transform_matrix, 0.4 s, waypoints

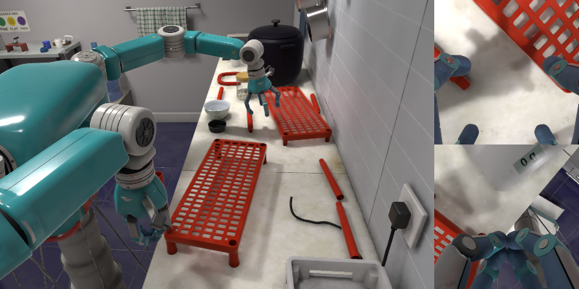R 325 -286 210, 0 1 -100, -97 26 0, 4, tips 0 -9 124, 9 0 123, 0 9 124, -9 0 124. L 603 403 114, 21 -1 -98, 97 8 21, 84, tips 0 49 123, 48 0 123, 0 -48 123, -49 0 123. Base. Camera 472 -683 637, -4 85 -53, 100 1 -6
right matrix: -0.257 -0.966 0.003 0.325 -0.966 0.257 0.006 -0.286 -0.006 -0.002 -1.000 0.210; gripper: 0.004; thumb: 0.000 -0.009 0.124; index: 0.009 0.000 0.123; middle: 0.000 0.009 0.124; ring: -0.009 0.000 0.124
left matrix: -0.079 0.974 0.213 0.603 0.997 0.083 -0.009 0.403 -0.026 0.211 -0.977 0.114; gripper: 0.084; thumb: 0.000 0.049 0.123; index: 0.048 0.000 0.123; middle: 0.000 -0.048 0.123; ring: -0.049 0.000 0.123
base: 0.000 0.000 0.000

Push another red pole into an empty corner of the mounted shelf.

right gripper: 0.003; thumb: 0.000 -0.008 0.123; index: 0.008 0.000 0.123; middle: 0.000 0.008 0.123; ring: -0.008 0.000 0.123
left matrix: -0.483 0.873 0.069 0.578 0.876 0.482 0.024 0.474 -0.012 0.072 -0.997 0.110; index: 0.049 0.000 0.123; middle: 0.000 -0.049 0.123; ring: -0.048 0.000 0.123
